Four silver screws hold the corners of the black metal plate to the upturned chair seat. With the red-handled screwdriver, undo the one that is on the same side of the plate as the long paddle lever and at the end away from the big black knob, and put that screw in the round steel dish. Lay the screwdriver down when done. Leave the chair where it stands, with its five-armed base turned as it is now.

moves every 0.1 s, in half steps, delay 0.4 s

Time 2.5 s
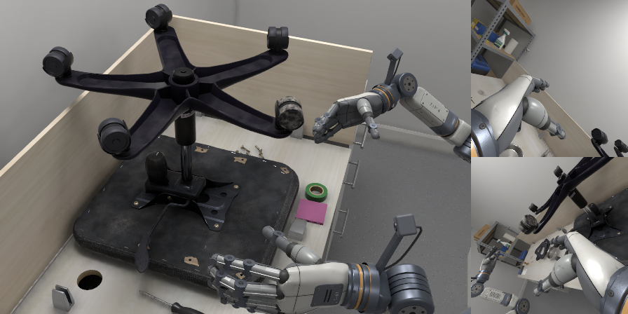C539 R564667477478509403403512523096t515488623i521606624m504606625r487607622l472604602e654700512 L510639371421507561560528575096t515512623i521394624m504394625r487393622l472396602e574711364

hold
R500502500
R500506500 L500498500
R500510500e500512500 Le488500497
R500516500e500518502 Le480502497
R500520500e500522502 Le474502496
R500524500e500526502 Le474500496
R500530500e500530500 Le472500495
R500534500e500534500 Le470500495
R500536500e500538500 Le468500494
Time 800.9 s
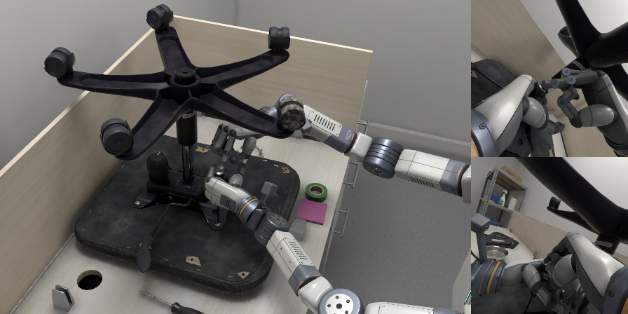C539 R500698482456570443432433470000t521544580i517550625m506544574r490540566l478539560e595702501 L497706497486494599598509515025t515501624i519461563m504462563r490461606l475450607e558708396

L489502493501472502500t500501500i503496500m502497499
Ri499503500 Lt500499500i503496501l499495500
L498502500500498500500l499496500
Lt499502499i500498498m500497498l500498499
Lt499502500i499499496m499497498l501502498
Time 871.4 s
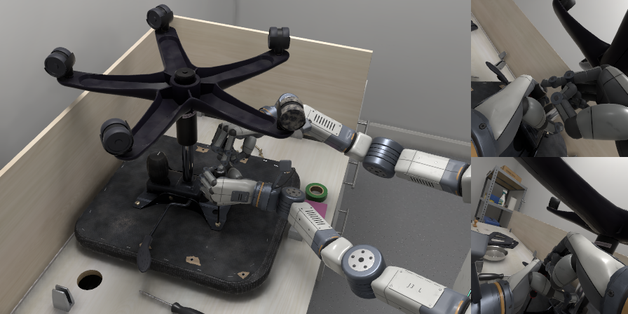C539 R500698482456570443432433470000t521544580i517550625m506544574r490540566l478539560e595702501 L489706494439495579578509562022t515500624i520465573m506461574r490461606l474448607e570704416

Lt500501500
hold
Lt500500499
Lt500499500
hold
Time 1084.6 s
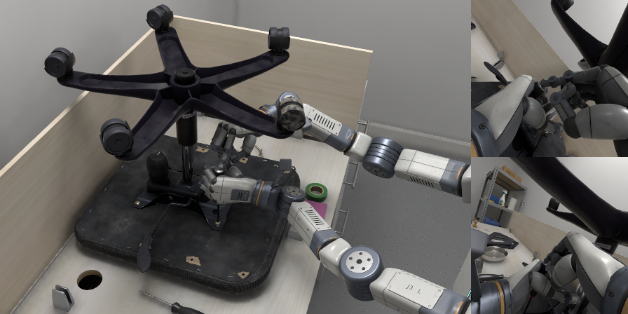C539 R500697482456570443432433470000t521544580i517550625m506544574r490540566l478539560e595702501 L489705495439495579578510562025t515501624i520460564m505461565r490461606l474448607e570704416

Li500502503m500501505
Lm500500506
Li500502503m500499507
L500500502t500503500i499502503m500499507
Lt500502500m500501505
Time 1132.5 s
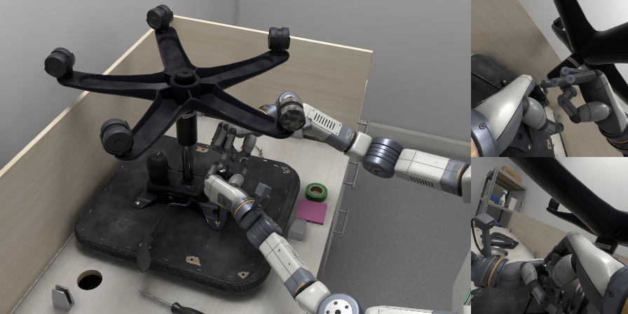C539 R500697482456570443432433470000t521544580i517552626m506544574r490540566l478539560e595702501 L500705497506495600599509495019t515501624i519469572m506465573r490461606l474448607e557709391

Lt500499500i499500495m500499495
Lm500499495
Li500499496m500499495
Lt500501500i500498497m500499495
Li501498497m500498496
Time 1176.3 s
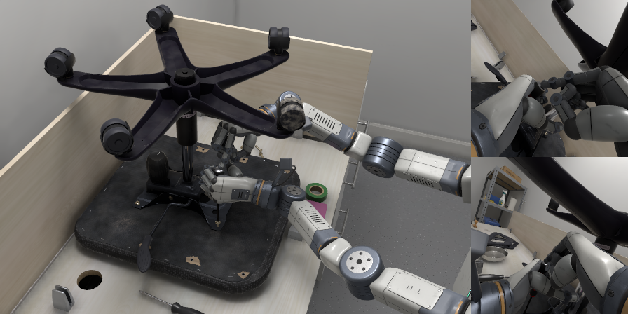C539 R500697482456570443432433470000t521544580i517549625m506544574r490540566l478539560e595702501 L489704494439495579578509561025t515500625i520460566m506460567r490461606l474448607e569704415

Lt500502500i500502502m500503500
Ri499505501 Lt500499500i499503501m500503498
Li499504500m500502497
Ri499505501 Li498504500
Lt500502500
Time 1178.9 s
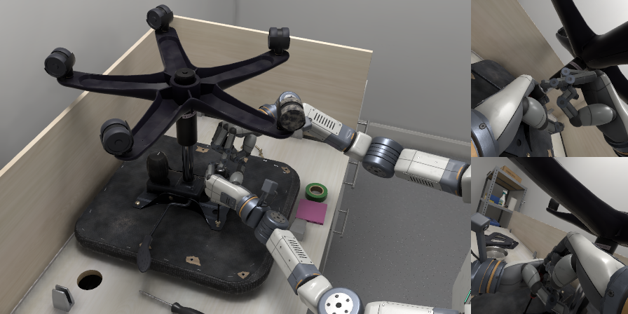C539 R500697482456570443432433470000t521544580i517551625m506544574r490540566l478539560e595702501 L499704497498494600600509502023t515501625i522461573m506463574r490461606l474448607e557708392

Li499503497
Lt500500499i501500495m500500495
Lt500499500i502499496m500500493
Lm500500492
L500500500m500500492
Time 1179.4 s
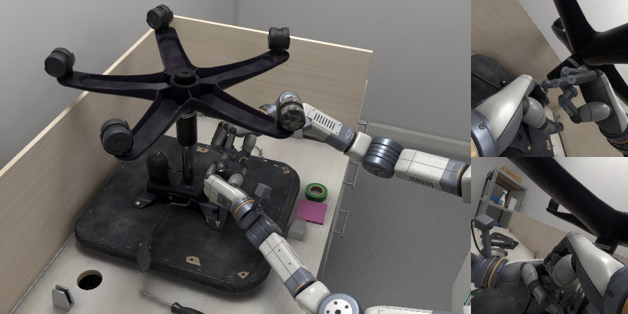C539 R500697482456570443432433470000t521544580i517550625m506544574r490540566l478539560e595702501 L500705497505495600599509495020t515500625i518466573m506463574r490461606l474448607e557709391

Lt500501500m500500493
Lt500501500m500499494
Li500500499
Lt500499500m499497498
Lt500499500m499496499
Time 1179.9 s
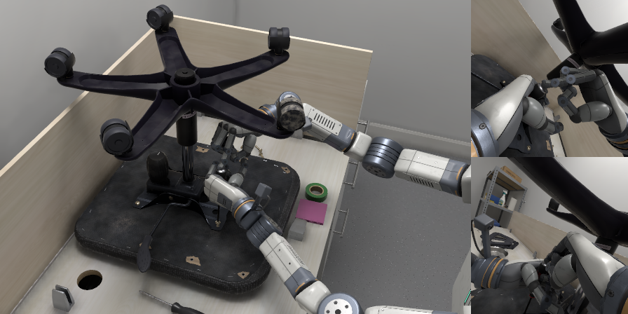C539 R500697482456570443432433470000t521544580i517550625m506544574r490540566l478539560e595702501 L500704497505494600599510495019t515500624i520466569m506464566r490461606l474448607e557709391

Lt500501500m499496501
Lt500501500i501499499m500495501
Lt500499500i501499498m501496500
Lt500499500m502497498
Lm502499495
L496498501500492500500t500501500m501500493
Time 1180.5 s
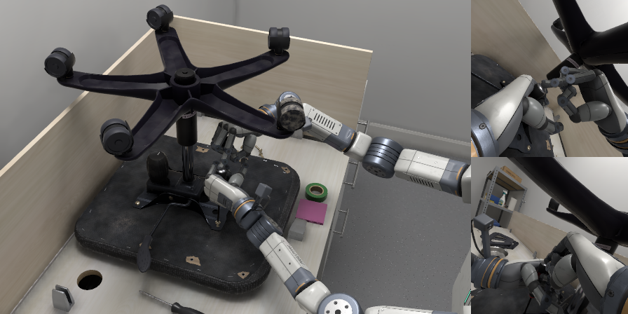C539 R500697482456570443432433470000t521544580i517550625m506544574r490540566l478539560e595702501 L500704497505494600599510495020t515500624i520466568m505463567r490461606l474448607e557709391

L491498502500480500500
L489498502500474500500
L487500501500468500500t500499500m499498497
L478498499500450500500t500499500i500499499m498497498
L472500497499434498500i501499498m497497498
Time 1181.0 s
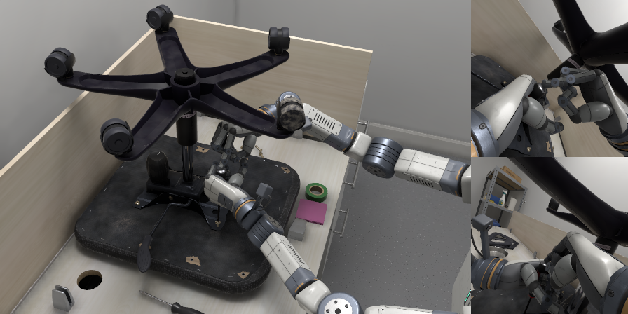C539 R500697482456570443432433470000t521544580i517551625m506544574r490540566l478539560e595702501 L500704497501494600600510499022t515500624i521465567m506461567r490461606l474448607e557709391

L474502496499436498500t500501500
L481502493498446500500t500501500m499498497
L485500492500458500500m501498496
L493500496500478500500
hold
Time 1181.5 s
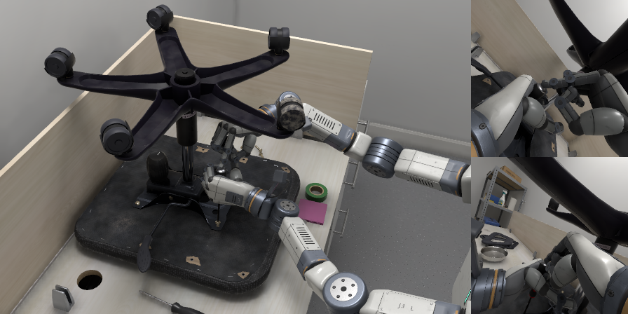C539 R500697482456570443432433470000t521544580i517550625m506544574r490540566l478539560e595702501 L493704496459494591591509541021t515499625i521464566m504462567r490461606l474448607e560706401

hold
hold
Li500502503m500501505
Lt500499500m500500507
Li500501504m500499507
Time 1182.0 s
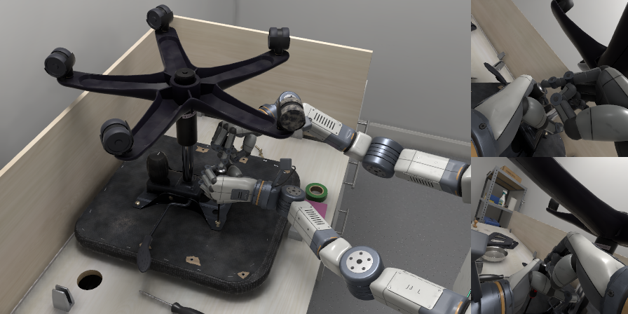C539 R500697482456570443432433470000t521544580i517550625m506544574r490540566l478539560e595702501 L489704494439494579578510561022t515500625i522464565m505462566r490461606l474448607e569704415

Li500501504m500500506
Lt500501499i499501504m501503502
Lt500501500i498501504
Lt499500500i498499503
Lt500499500m500501499
Lt500499500
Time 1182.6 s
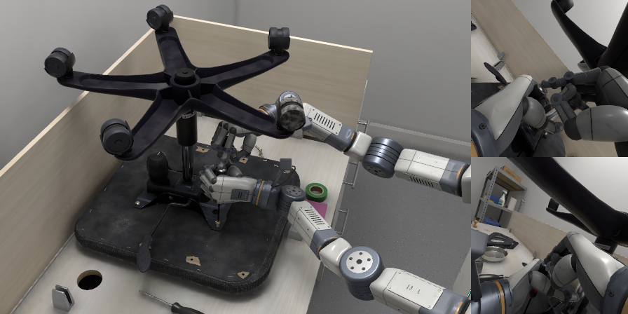C539 R500697482456570443432433470000t521544580i517550625m506544574r490540566l478539560e595702501 L489704494439495579578509561019t515500624i522467571m505463575r490461606l474448607e569704415

hold
hold
L507500506500518500500
L513500507500536500500
L519500507500554500500e448514411
L527498509500568500500e452502408
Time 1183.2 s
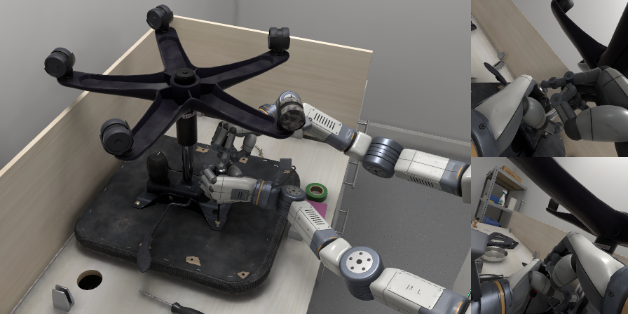C539 R500697482456570443432433470000t521544580i517550625m506544574r490540566l478539560e595702501 L489704494439495579578509561019t515500624i520466574m506465574r490461606l474448607e569704415

L526500504500562500500e466498430
L518500500500544500500
L513500499500530500500
L511500498500526500500
L509502498500524500500e502514492
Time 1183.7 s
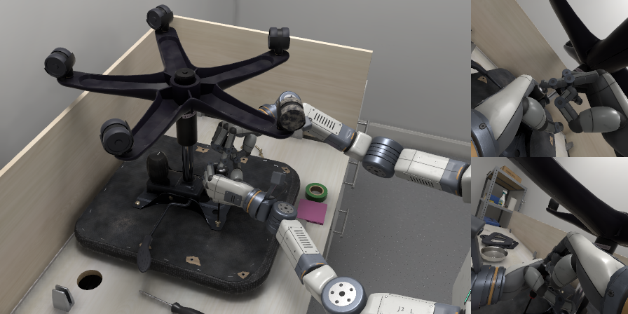C539 R500697482456570443432433470000t521544580i517550625m506544574r490540566l478539560e595702501 L497704497482494598598509518019t515500624i520466574m506465574r490461606l474448607e557707395

L502504499498514500500
hold
L500500500
hold
Li500499496m500500494
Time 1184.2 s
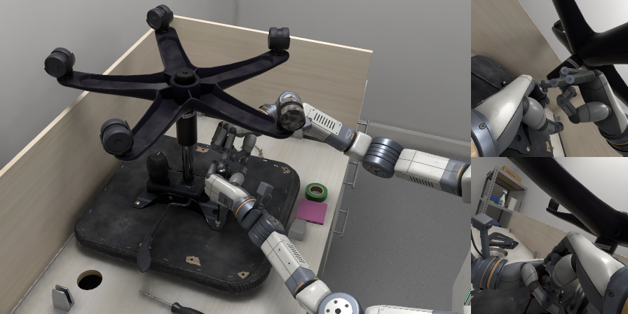C539 R500697482456570443432433470000t521544580i517550625m506544574r490540566l478539560e595702501 L500704497505495600600509496019t515500624i520466574m506465574r490461606l474448607e557709391

hold
Li500498497m500499495
Li500498497m500498497
Lm500498497
Li500498497m500497497
Li500498498
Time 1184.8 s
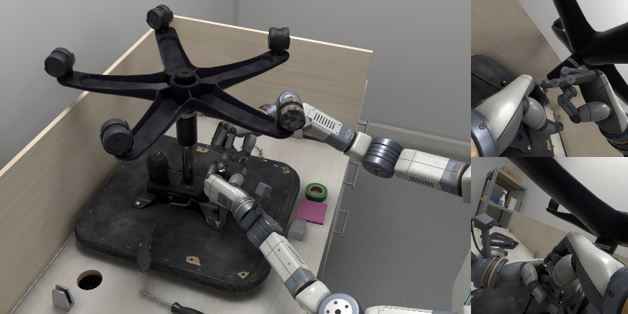C539 R500697482456570443432433470000t521544580i517551625m506544574r490540566l478539560e595702501 L500704497505495600599509496019t515499624i520465571m506465569r490461606l474448607e557709391

Ri500502500 Li500498498m500497498
Li501498498
Li501498498m499497498
Li501498498
R500502500 Lt500502500i501498498
Ri499501500 Lt500501500i500498498m500497498
Li500497498m501497498
L496498501502490500500
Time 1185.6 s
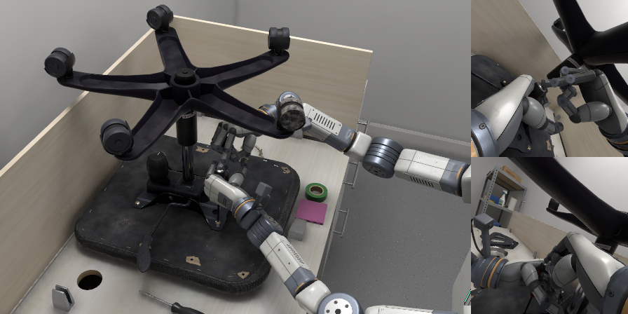C539 R500697482456570443432433470000t521544580i517551626m506544574r490540566l478539560e595702501 L500704497505495600600509496023t515500624i521460566m505461565r490461606l474448607e557709391

L492498500502480500500
L489498502500474500500t500502500i500498498m500499499
Ri500500499 L485500501500466500500t500502500i500498497m499498498
L478500499500448500500t500499500i500498496m499498497
L472500497498434500500
L477500494498440500500
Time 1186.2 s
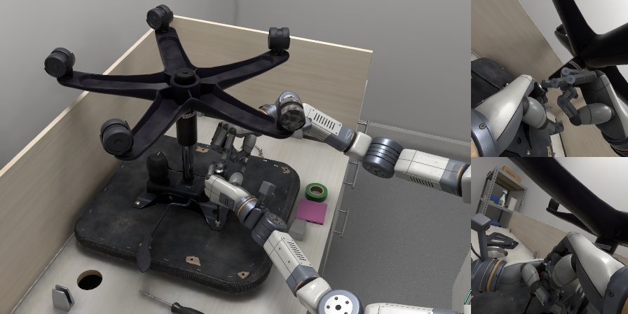C539 R500697482456570443432433470000t521544580i517551625m506544574r490540566l478539560e595702501 L499704497495494600599509506025t515501624i521459565m506460565r490461606l474448607e556707392

L481500493500450500500t500503499
L485500494500462500500
hold
Ri499502500
R499502498i499503500
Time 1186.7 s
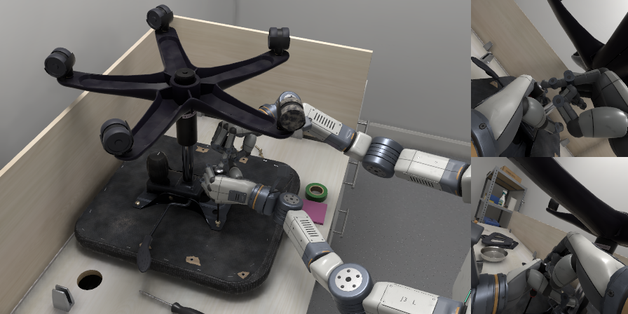C539 R500697482456570443432433470000t521544580i517550625m506544574r490540566l478539560e595702501 L491704495449495586585509551024t515500624i520460564m505461564r490461606l474448607e563706406

L500500500
Ri499503501
Ri499504501
Ri499503500 Li500502503m500501505
Ri500501500 Lm500500507
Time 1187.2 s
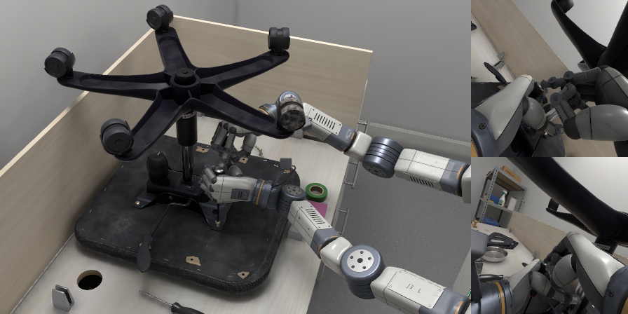C539 R500696482456570443432433470000t521544580i517549625m506544574r490540566l478539560e595702501 L489704495439494579578509561028t515504623i520460564m505461564r490461606l474448607e569704415

Lt500498501i500502504m500500507
Ri499503500 Lt500496501i500502504m501499507
Lm501501505
Ri499504501 Li500502502m500503501
Lt500503500i500502502m499504499
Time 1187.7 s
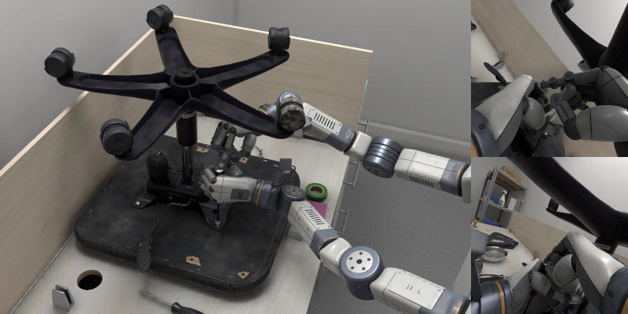C539 R500696482456570443432433470000t521544580i517549625m506544574r490540566l478539560e595702501 L489704494439494579579509561027t515503624i520462567m505461570r490461606l474448607e569704415

Lt500503500i499502502
Lt500501500i499502502
L500500500500498500500t500497500i499503502m500500499
Lt500497500
Lt500501500i500502501
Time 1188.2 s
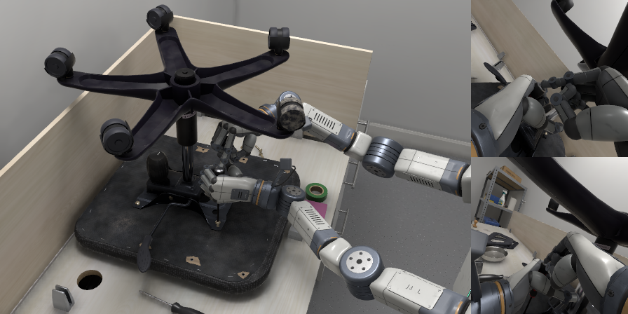C539 R500696482456570443432433470000t521544580i517550625m506544574r490540566l478539560e595702501 L489704494439494579578509561022t515501625i520465571m505465573r490461606l474448607e569704415

Lt500501500i500501500
L503502503500508500500t500499500i500499498
L509500506500526500500t500498500i501498498
L513500507500542500500i501497499
L521500507500560500500i501497499e448508409
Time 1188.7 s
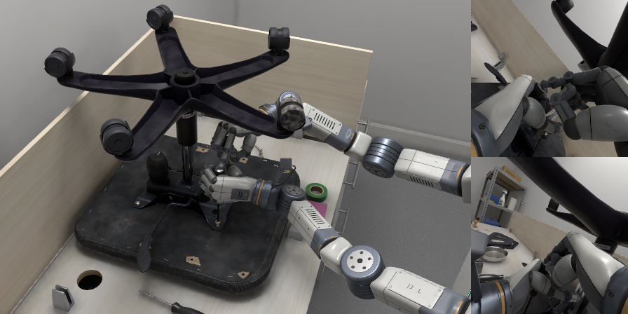C539 R500697482456570443432433470000t521544580i517550625m506544574r490540566l478539560e595702501 L489704494438494579578509562020t515501625i519468574m505465573r490461606l474448607e570704415

L529500507500568500500t500501500e455500413
L524500502500554500500i499499500
L516500502500538500500i499502501
L512500503500530500500i498503501
L510500500500526502500t500499500i499504500
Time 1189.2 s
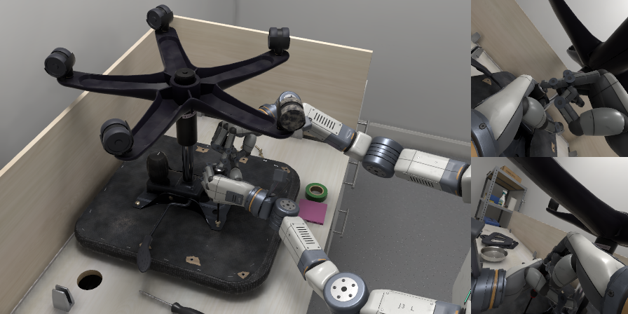C539 R500697482456570443432433470000t521544580i517550625m506544574r490540566l478539560e595702501 L494704497470494595595509530019t515499625i520464572m505465572r490461606l474448607e560707401

L508504500498520500500t500501500i499504499
Lt500501500i501503499e501502496
Lt500499500i502501499
Lt500499500i502498499
Li502496501
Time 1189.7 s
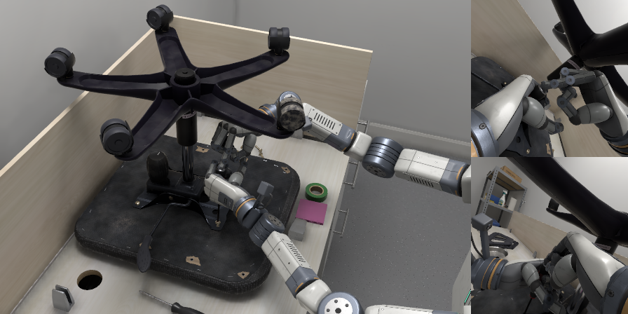C539 R500696482456570443432433470000t521544580i517549625m506544574r490540566l478539560e595702501 L500704497504495600600509496018t515500625i519468573m505465572r490461606l474448607e557709392

L500500500500500500500i500495501m501499495
Li499495501
Li498496500m500499496
Li498497498m500498496
Li499499496m500499496
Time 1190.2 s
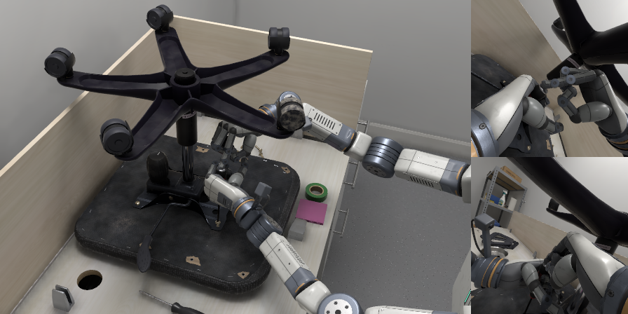C539 R500697482456570443432433470000t521544580i517550625m506544574r490540566l478539560e595702501 L500704497505495600599509495019t515500625i521466573m505465572r490461606l474448607e557709391

Li500500495m500499495
Lt500502499i502501493
Lt500501499i502501493m500499495
Li503501493m500498496
Ri500502500 Lt500502500m500497498
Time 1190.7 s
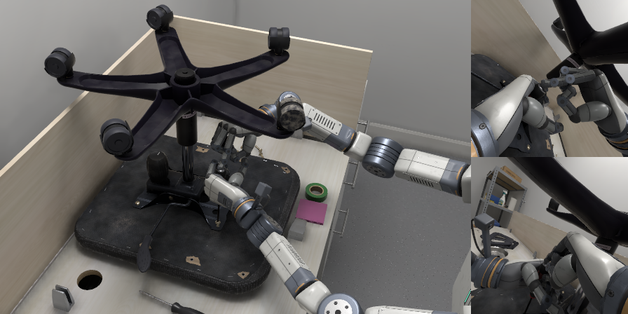C539 R500697482456570443432433470000t521544580i517551625m506544574r490540566l478539560e595702501 L500704497505495600599509495022t515500625i519461571m505464568r490461606l474448607e557709391

Lt500501500i502499496m500496500
hold
Ri500501500
L498498500500498500500
L494498501502488500500
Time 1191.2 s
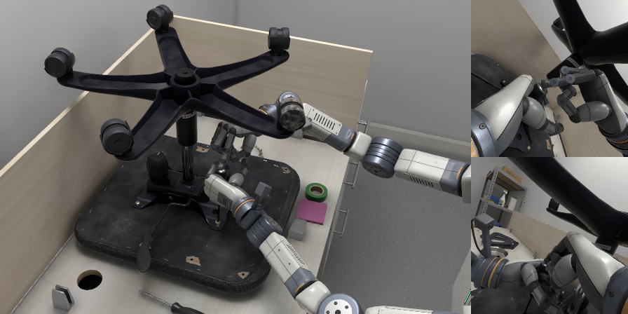C539 R500697482456570443432433470000t521544580i517550625m506544574r490540566l478539560e595702501 L500704497505495600599509495023t515502624i522464566m506464566r490461606l474448607e557709391

Ri499502500 L489498502502476500500
Ri499502500 L487500501500472500500
Ri499502500 L484500500500462500500
L476500498500442500500
L472500495499432498500
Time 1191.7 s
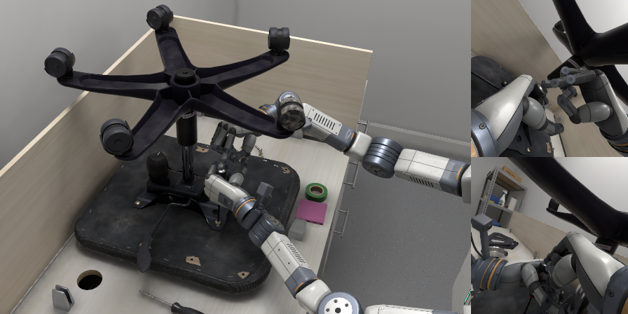C539 R500697482456570443432433470000t521544580i517550625m506544574r490540566l478539560e595702501 L499704497499494600600509501023t515502624i522464566m506463567r490461606l474448607e557708391

Ri499503500 L477500494499440498500
R500502500i499503500 L481500493500450500500
L489500495500468500500
Ri499503500 L497500497500486500500
Ri499504500
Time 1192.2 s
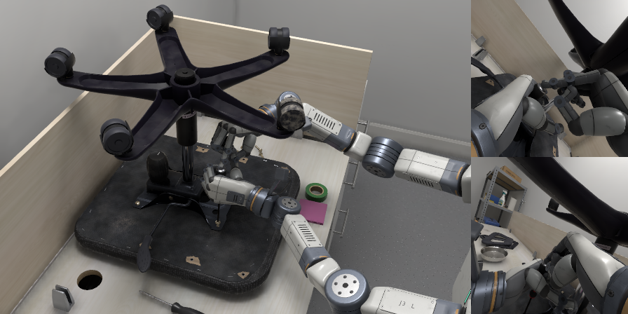C539 R500696482456570443432433470000t521544580i517549625m506544574r490540566l478539560e595702501 L491704495451495587586509549023t515502624i522464565m506463567r490461606l474448607e564706407

hold
Lt500498500i499499501m500501501
Ri499504501 Li500502503m500501505
Li500502503m500500506
Lt500500501i501502503m500499507
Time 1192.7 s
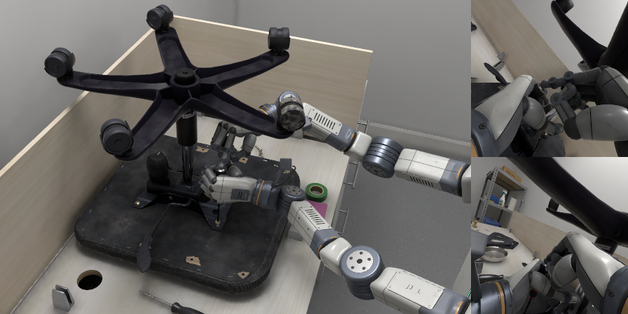C539 R500696482456570443432433470000t521544580i517549625m506544574r490540566l478539560e595702501 L489704494439494579578510562023t515502624i522464565m506462567r490461606l474448607e569704415

Ri499505501 Li501502503m500501504
Lt500499500i500502503m500502500
Lt500499500i498501504
Li498499503m500501499
Lt500501500i498498502
hold
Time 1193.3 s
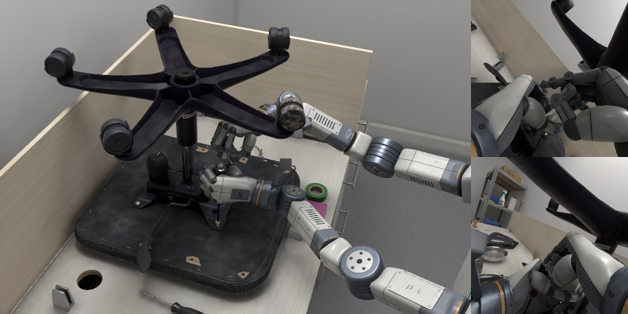C539 R500697482456570443432433470000t521544580i517550625m506544574r490540566l478539560e595702501 L489704494439494579578509561021t515501625i522467570m506463575r490461606l474448607e569704415

Lt500500499
Ri499504500 Lt500499500
hold
Lt500500501
L505500503500512500500t500501500
L511500507500530500500t500500499
L517500506500548500500t500500499e446510417
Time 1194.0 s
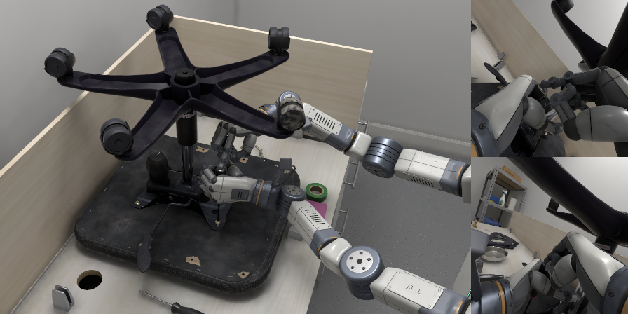C539 R500697482456570443432433470000t521544580i517551625m506544574r490540566l478539560e595702501 L489704494439494579578509561019t515500624i520466574m506465574r490461606l474448607e569704415

L525498508500566500500
Ri499503500 L525500506500566500500
L520502501500548500500t500499500
L515502499500534500500
L511500498500528500500t500500501
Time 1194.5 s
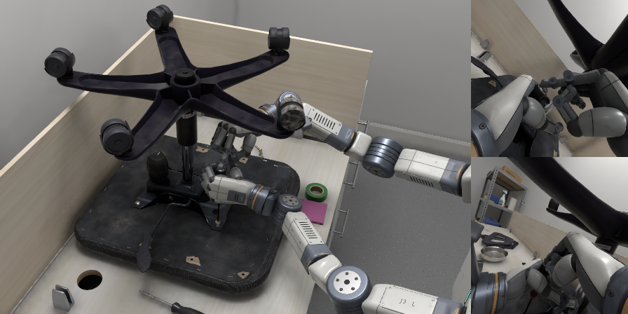C539 R500697482456570443432433470000t521544580i517551625m506544574r490540566l478539560e595701501 L493704496462494592592509539019t515500624i520466574m506465574r490461606l474448607e562706404

L509500498500526500500e498510489
L506502499498518500500
hold
L500500500
hold
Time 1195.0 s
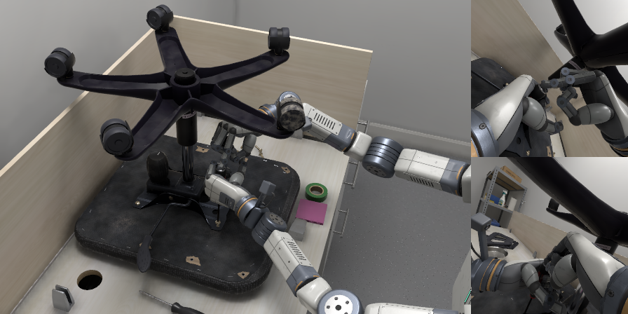C539 R500697482456570443432433470000t521544580i517550625m506544574r490540566l478539560e595701501 L500704497500494600600509501019t515499624i520466574m506465574r490461606l474448607e556707392

Lt500501499i500498497m500499496
Lm500499495
Lt500501500i500498497m500499495
Lt500502500i500498497m500499496
Lt500501500i500498497m500499495
Lt500499500i500498497m500499495
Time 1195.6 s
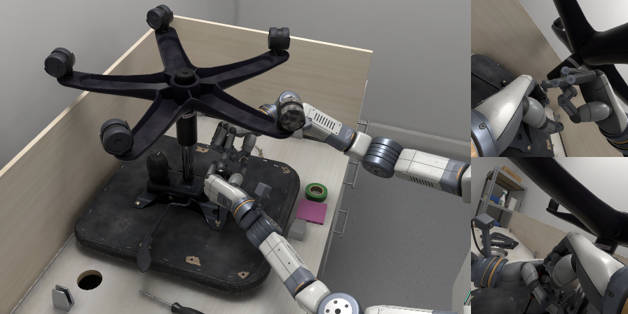C539 R500697482456570443432433470000t521544580i517550625m506544574r490540566l478539560e595702501 L500704497505495600599509495020t515500624i520465572m506465572r490461606l474448607e556708391

Li500498497m499498496
Li500498497
Ri499502500 Lt500501500i501498497m499497499
R500502500 Li501498497m500496500
Lt500499500m501495501
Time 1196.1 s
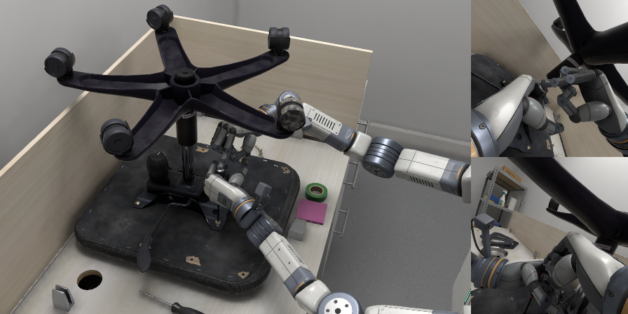C539 R500697482456570443432433470000t521544580i517551625m506544574r490540566l478539560e595702501 L500704497505495600599509495023t515501624i520462568m506463565r490461606l474448607e556708391

Li501498497
Ri500501500 Li500498498m501496501
Lt500503500i500498498m501496500
L498496500502492500500
L494496501502482500500
L489498502500476500500
